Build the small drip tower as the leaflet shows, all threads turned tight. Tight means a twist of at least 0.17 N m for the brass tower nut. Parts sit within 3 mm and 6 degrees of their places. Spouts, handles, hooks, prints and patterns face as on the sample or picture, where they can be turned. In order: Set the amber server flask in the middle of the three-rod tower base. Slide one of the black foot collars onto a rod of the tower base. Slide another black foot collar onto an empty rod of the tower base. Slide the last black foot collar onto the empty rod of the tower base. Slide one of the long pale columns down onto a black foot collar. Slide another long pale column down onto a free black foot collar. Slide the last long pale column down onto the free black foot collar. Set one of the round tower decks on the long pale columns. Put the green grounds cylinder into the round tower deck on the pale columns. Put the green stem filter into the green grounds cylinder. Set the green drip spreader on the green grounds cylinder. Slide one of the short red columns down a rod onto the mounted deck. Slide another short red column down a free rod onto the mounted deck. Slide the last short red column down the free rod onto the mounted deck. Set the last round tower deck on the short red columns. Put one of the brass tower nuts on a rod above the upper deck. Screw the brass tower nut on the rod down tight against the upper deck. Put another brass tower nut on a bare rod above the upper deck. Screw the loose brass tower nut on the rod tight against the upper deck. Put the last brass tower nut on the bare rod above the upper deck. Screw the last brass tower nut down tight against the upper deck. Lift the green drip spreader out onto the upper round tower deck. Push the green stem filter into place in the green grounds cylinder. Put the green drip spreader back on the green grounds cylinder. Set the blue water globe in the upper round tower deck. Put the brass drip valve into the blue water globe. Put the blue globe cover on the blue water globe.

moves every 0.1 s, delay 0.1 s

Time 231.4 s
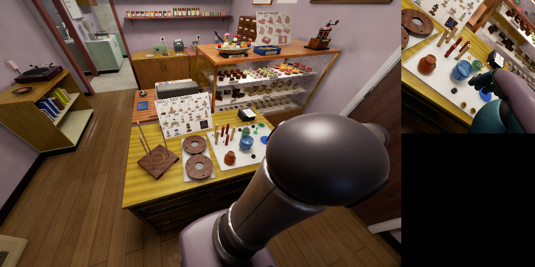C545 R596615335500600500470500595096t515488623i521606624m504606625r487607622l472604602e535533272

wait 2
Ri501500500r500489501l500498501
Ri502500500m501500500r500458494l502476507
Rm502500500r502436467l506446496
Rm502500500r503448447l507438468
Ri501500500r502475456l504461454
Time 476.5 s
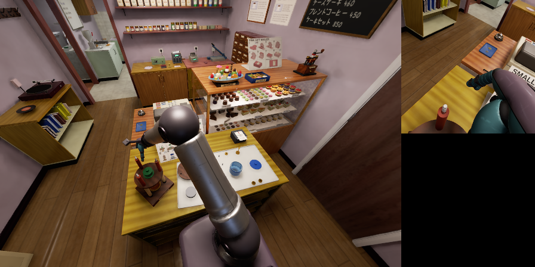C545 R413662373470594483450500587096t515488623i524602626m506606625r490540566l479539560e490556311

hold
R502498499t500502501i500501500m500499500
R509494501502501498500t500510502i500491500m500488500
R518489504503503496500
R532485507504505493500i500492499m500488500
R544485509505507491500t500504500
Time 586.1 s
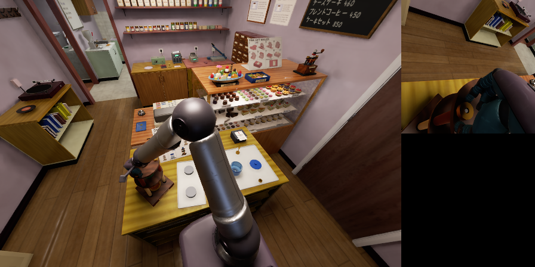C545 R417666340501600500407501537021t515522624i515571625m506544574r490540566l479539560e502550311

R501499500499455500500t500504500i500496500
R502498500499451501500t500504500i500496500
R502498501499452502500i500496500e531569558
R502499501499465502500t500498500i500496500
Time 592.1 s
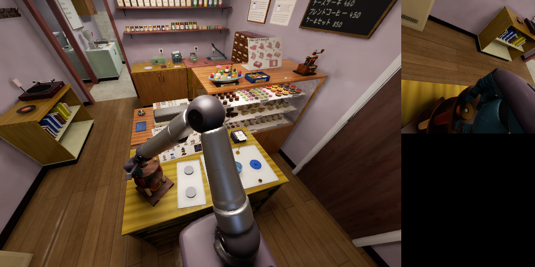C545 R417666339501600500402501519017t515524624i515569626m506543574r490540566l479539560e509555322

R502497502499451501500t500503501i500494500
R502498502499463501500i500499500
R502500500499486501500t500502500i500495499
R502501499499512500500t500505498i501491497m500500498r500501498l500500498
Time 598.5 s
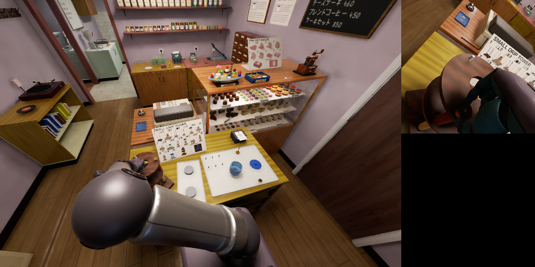C545 R418666341500600499490501599012t516528624i516565625m507544563r490541557l478541551e471557265

R501499499501563500500t500505499i500496499
R501499499500549499500t501500500i500501500m500499500r500499501l500499501
R502499499500531499500t501498500i500502500
Rt501496500i500504500
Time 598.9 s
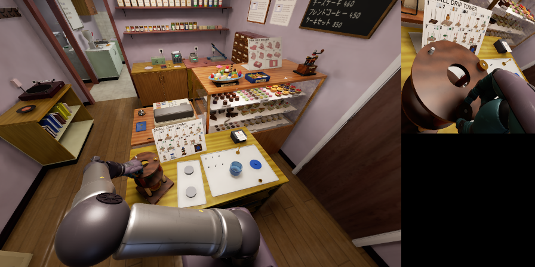C545 R418666340500600500564500577014t515526624i515566625m507545563r490541556l478541551e458572264

R502499500500506500500
Ri500502500
Ri500501500m500499505r500500503l501500502
Rt500499500i500501500m500499507r500499504l501499505
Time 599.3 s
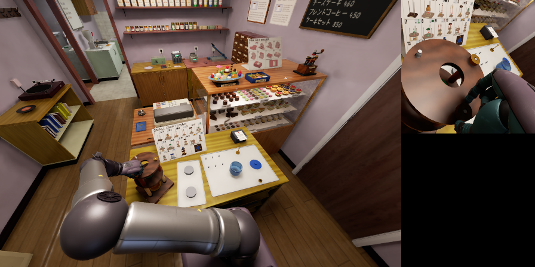C545 R418666340500600500571500571018t515523624i515569625m507544563r490541557l478541552e458573265

R501499499500498500500i500502500m500500509
R501499499500490500500r500500505l500499502
R501498499500478500500m500501504r500500504l500500502
R502498499500460500500
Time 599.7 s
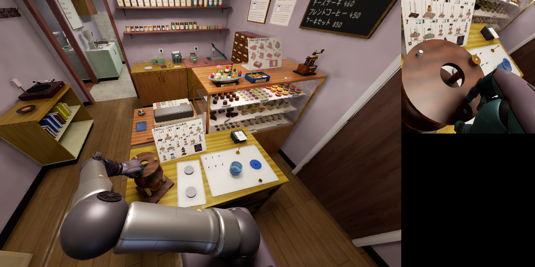C545 R418666340500600500569500573020t515523624i515571625m507543572r490540562l479540556e458572264

R502497499500444500500r500500502
R502498498500433500500m499500501r500500502l500500502
R502498498500430500500
R501499499500432501500
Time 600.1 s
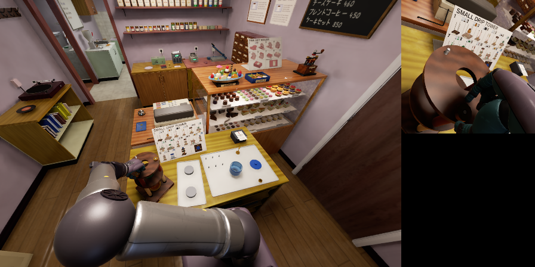C545 R418665341501600500510500600020t515522624i515572625m506544574r490540566l478540558e469558263

R501500499500435501500
R501499499500445501500
R501498499500455501500
R501498499500464501500
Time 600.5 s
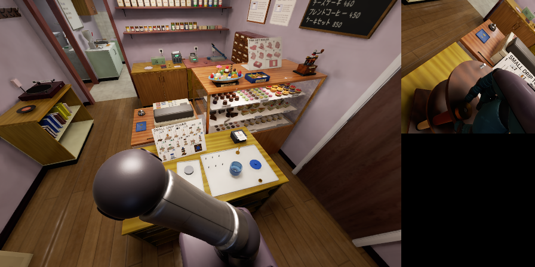C545 R418666340501600499447501585020t515522624i516572625m506544574r490540566l478540559e479550276

R501498500500468501500e537495562
R501498500500469501500
R501498500500469501500
R501498500500468501500e548515572
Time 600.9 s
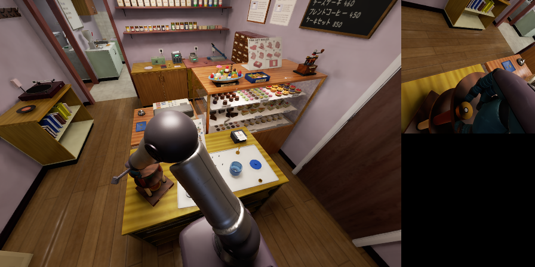C545 R418666340501600500418501557020t515522624i516572625m506544574r490540566l478540559e491547296

R501498500499468501500
R501498500499468501500e545528565
R501499499499461501500
R501498499499452501500
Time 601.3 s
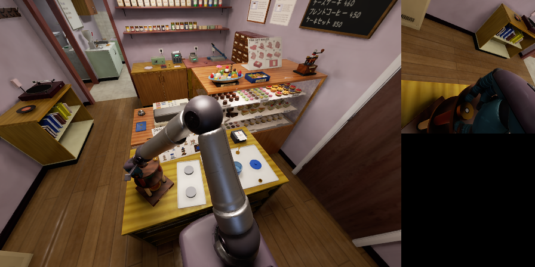C545 R417666339501600500403501523020t515522624i516572625m506544574r490540566l478540559e507553319

R501498501499449501500e539568568
R502498503499455501500
R502499502499468501500
R502500499499482501500
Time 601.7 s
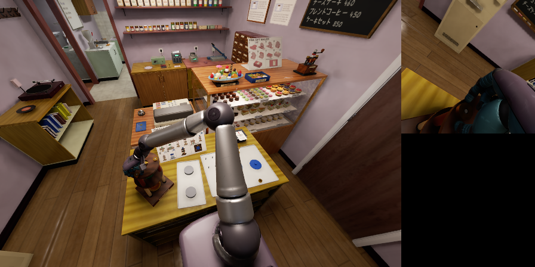C545 R417666339501600501405501469020t515522624i516571625m506544574r490540566l478540559e519572340

hold
hold
Rt500504500i500496500
hold
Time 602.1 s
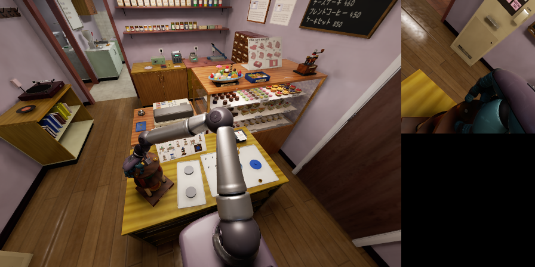C545 R417666339500600500411500455020t515523624i516571625m506544574r490540566l478540559e521578344

Rt500504500
Rt499504500i499496500
Ri499496500
Rt500501500
Rt500502499i500498499
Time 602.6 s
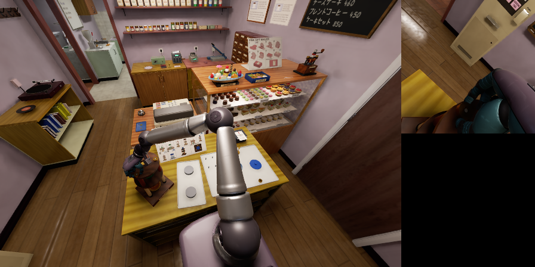C545 R417666340500600500411500455013t515527624i515567626m506544574r490540566l478540559e521578344

Rt501505499i501495499m500500498r500500497l501500498
R501499499500505500500m500500497
R501499499500515500500t501506499l501500497
R501499499500529499500t500506499i500495499m500500497r500500497
R502500498501542499500m500500497l500500498
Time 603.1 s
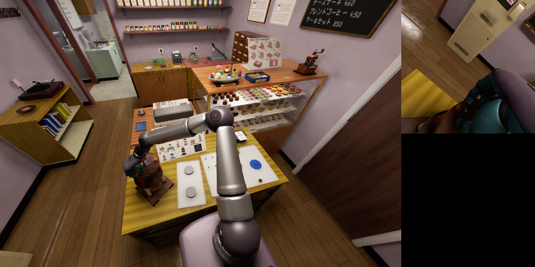C545 R417666339500600500407500463012t515528624i516566625m506544571r491540563l479540557e521577343

R502500498501548500500m500500497r500500497l500500498
R502500499501547500500m500500497r500501498l500501498
R502500500500544501500
R502499501500540500500
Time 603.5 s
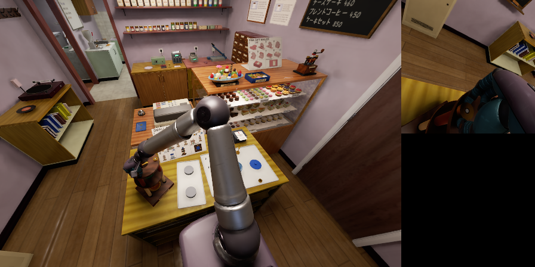C545 R417666339501600499402501521012t513528624i515566625m506544567r491541560l479540554e507554320

R502499501501536500500t503505499r499501499e449476425
R502499500501533500500
R502499500501532500500
R502499500501533500500
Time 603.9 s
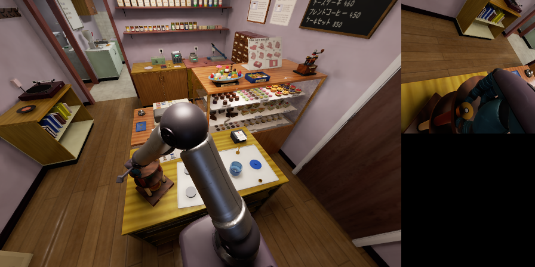C545 R417666340500600499416501554012t515528624i515566625m506544567r490541559l479541554e495548302

R501499500501533500500e458508432
R501499500501536500500
R502499500501539499500
R502499500501541499500
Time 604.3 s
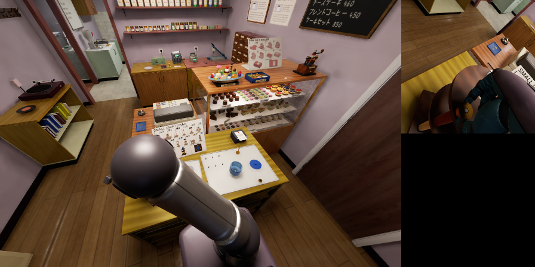C545 R417666340500600499443501582012t515528624i515566625m506544567r490541559l479541554e481549280

R501499499501541500500
R501499499501540500500e475525466
R501499500500539500500
R502499500500537500500
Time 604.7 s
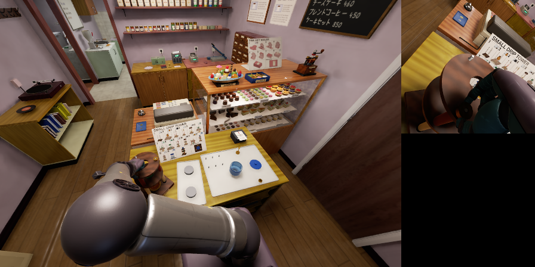C545 R418666340500600500487500599012t514528624i515566625m506544567r490541559l479541554e471557263

R502499500500535500500
R501499499500533500500
R500499499500532499500
R500500500500530499500
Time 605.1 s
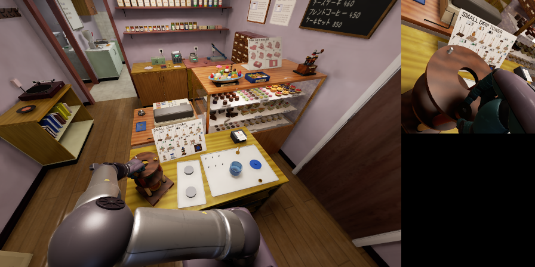C545 R418666340500600500533500595012t514528624i515566625m506544567r490541559l479541554e463566259

R502500500500528500500
R502500499500526500500
R502499499500525500500
R501500499499523500500t501502500i500498500
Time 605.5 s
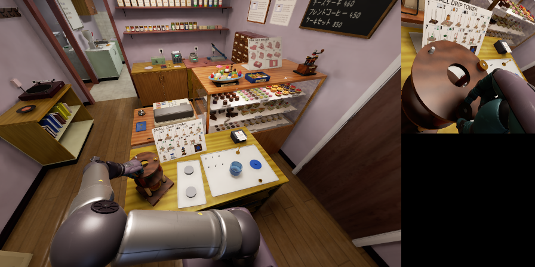C545 R418666340500600500558500582012t514528624i515566625m506544567r490541559l479541554e459571260

R501500500500521500500t500499500i500501500
R501499500500508500500t500497500i500503500
R502499500500491500500t500495500i500504500
R502497500500467500500i500504500
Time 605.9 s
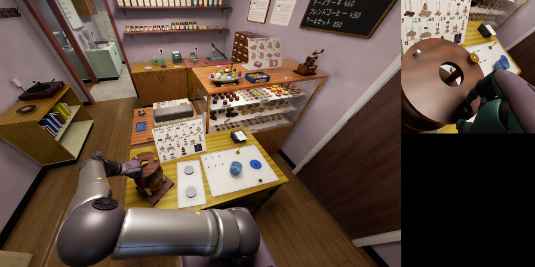C545 R418666340500600500572500569015t513526624i515568626m506544567r490541559l479541554e456575262

R502497500500448500500t501497500m500500502r500500502l500500502
R502497499500435500500m500501503r500499504
R501499498500430500500m500500506r500499505l500500503
R501499498500431500500t501500500r500499503
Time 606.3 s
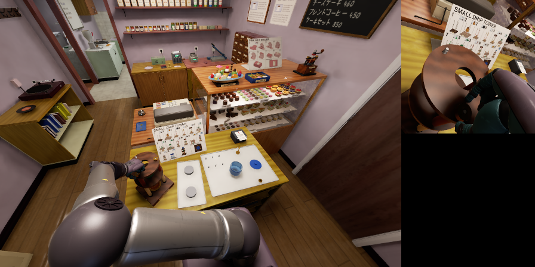C545 R418665341501600500512500599021t514522624i515572626m506544570r490540563l478541556e466562260

R501500499500435501500m500499504r500500502l500500502
R501499499500441501500m500500502r500500502
R501499499500451501500
R501498499500460501500l500499501
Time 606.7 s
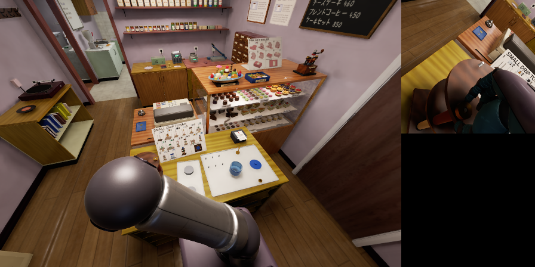C545 R418666340501600499451501587020t515522624i515572626m506543573r490540565l478541558e476552271

R501498499500466501500
R501498499500467501500e539494564
R501498500500468501500l501500501
R501499500500468501500l501500501
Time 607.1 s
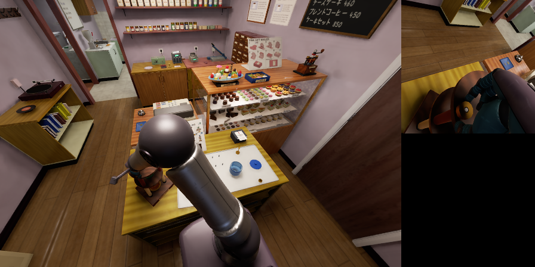C545 R418666340501600500420501560020t515522624i515572626m506543574r490540566l478540559e488547291

R501499500500468501500e547515572
R501499500499468501500l500499500
R501499499499468501500e544528564
R501499499499468501500
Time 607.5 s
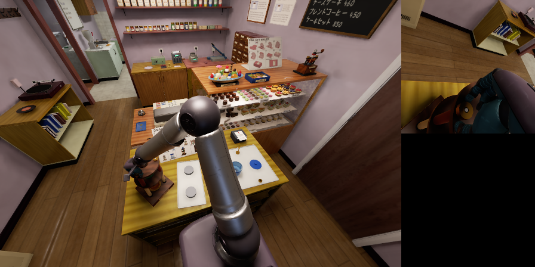C545 R417666340501600500404501526020t515522624i515572626m506543574r490540566l479539559e503551314

R501499499498471501500
R501499501495479501500
R501499502490486500500
R501500502485489499500
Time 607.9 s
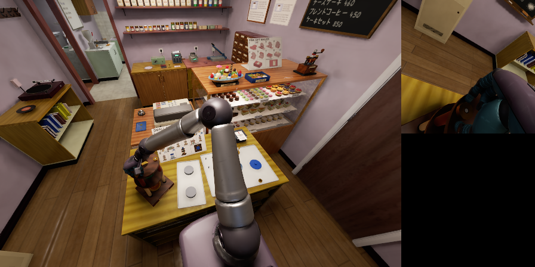C545 R417666340501600496400501494020t515522624i515572626m506543574r490540566l478539559e517565334

R501500502482489498500
R501500503480488498500
R500500503480488497500
R500500503480488496500
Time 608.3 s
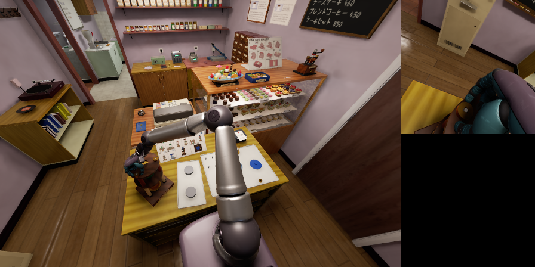C545 R417666340505597478402501483020t515522624i515572626m506544574r490540566l478539559e519575342

R499500502480488495500
R499501502480488494500
R499501502480488494500
R499501501480488493500
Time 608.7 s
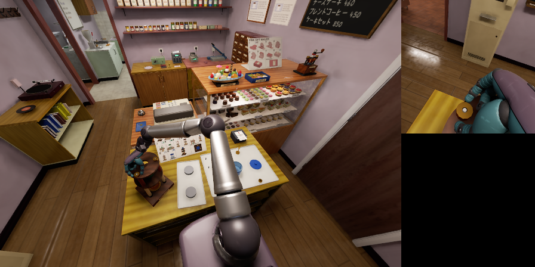C545 R417666340515589457405501469020t515522624i515572626m506544574r490540566l478539559e515590348

R500501501482488493500
R500501500485490493500
R501501500489493495500
R501500499494496497500
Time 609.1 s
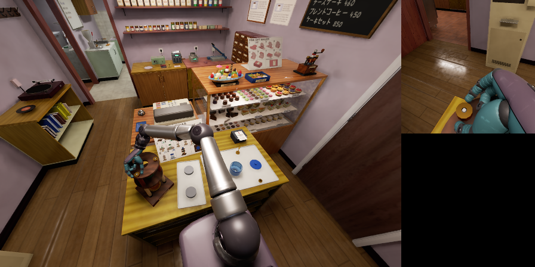C545 R417666340528577443410500457020t515522624i515572626m506544574r490540566l478539559e505602349

hold
hold
hold
R502499500500505500500
R502499500500511500500
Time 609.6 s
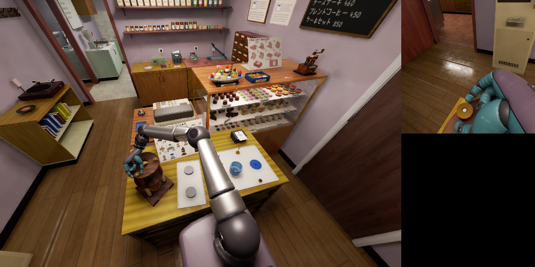C545 R417666340530574441411500455020t515522624i515572626m506544574r490540566l478539559e501605349

R504499501500517500500
R504499501500520500500
R504499501500520500500
R503499500500517500500
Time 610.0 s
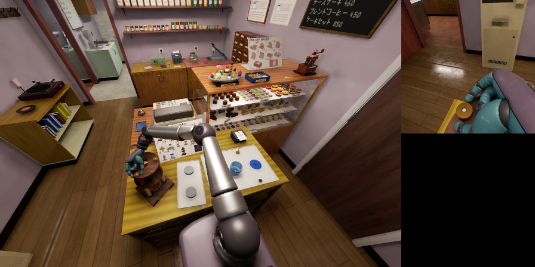C545 R417666340521574436405500469020t515522624i515572626m506544574r490540566l478539559e509602351

R502499500500511500500
R502499499500506500500
hold
hold
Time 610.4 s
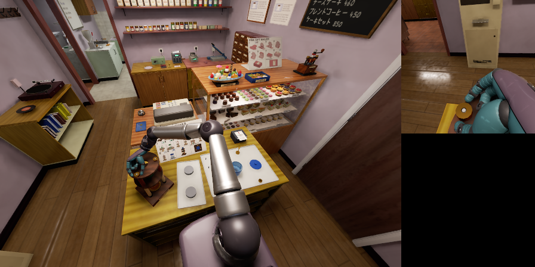C545 R417666341511574434401501484020t515522624i515572626m506544574r490540566l478539559e515599351

hold
Rt500504500i500494500
hold
Rt500504500i500494500
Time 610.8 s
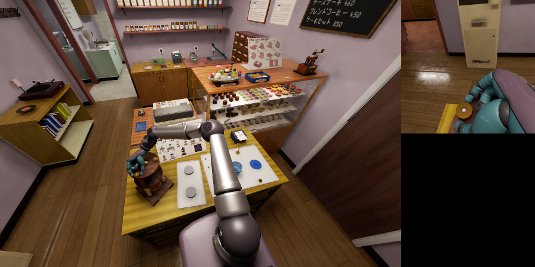C545 R417666340511574434401501485017t515524624i515569626m506544574r490540566l478539559e516598351

Rt500504500i500494500
Rt500504500i500494500
Rt500506499i501491498
Rt502523492i504476490m500500498r500500498l501501498
Rt504537483i507463480m500500497r500500497
